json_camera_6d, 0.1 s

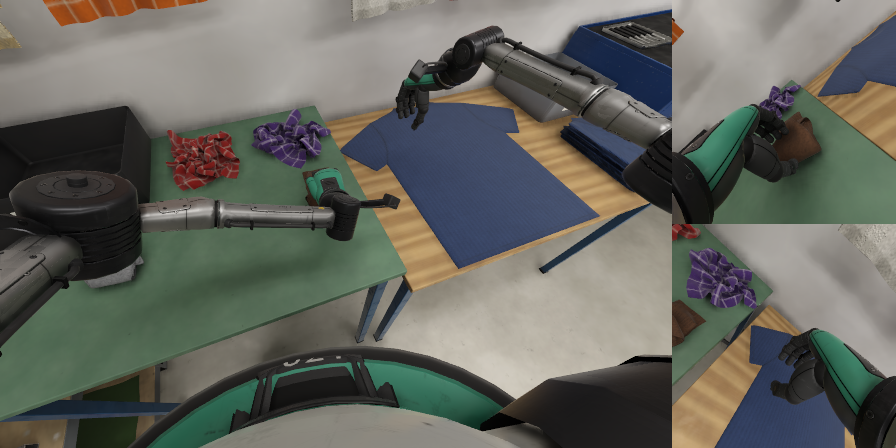R 181 -260 663, 0 56 83, -42 -75 51, 34, tips 15 22 124, 21 72 125, 4 71 125, -12 72 121, -27 74 109. L -14 -71 671, -9 22 97, 21 96 -19, 42, tips 15 -19 124, 21 -75 125, 4 -76 125, -12 -76 121, -28 -78 109. Base. Head -9 54. Camera 1423, 0 -56 -83
{"right": {"position": [0.181, -0.260, 0.663], "rotation": [-0.905, 0.350, -0.241, -0.425, -0.749, 0.509], "gripper": 0.034, "thumb": [0.015, 0.022, 0.124], "index": [0.021, 0.072, 0.125], "middle": [0.004, 0.071, 0.125], "ring": [-0.012, 0.072, 0.121], "little": [-0.027, 0.074, 0.109]}, "left": {"position": [-0.014, -0.071, 0.671], "rotation": [0.972, -0.190, 0.135, 0.214, 0.957, -0.194], "gripper": 0.042, "thumb": [0.015, -0.019, 0.124], "index": [0.021, -0.075, 0.125], "middle": [0.004, -0.076, 0.125], "ring": [-0.012, -0.076, 0.121], "little": [-0.028, -0.078, 0.109]}, "base": [0.000, 0.000, 0.000], "head": [-0.150, 0.950]}

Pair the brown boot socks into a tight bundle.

{"right": {"position": [0.181, -0.261, 0.663], "rotation": [-0.905, 0.350, -0.241, -0.425, -0.749, 0.509], "gripper": 0.034, "thumb": [0.015, 0.022, 0.124], "index": [0.021, 0.072, 0.125], "middle": [0.004, 0.071, 0.125], "ring": [-0.012, 0.072, 0.121], "little": [-0.027, 0.073, 0.109]}, "left": {"position": [-0.014, -0.064, 0.683], "rotation": [0.972, -0.190, 0.136, 0.211, 0.963, -0.169], "gripper": 0.042, "thumb": [0.015, -0.018, 0.124], "index": [0.021, -0.075, 0.125], "middle": [0.004, -0.076, 0.125], "ring": [-0.012, -0.076, 0.121], "little": [-0.028, -0.078, 0.109]}, "base": [0.000, 0.000, 0.000], "head": [-0.150, 0.950]}
